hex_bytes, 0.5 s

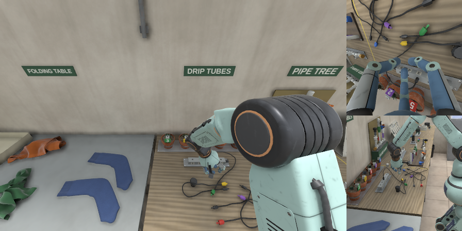R 219 606 379, 49 87 0, -72 40 56, 20, tips 0 -18 147, 16 9 147, -16 9 147. Base. Camera 1550, 0 58 82, 100 0 0

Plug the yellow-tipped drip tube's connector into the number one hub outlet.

94E7F894D9F871F42EDAB800800800800800800800800800800800800
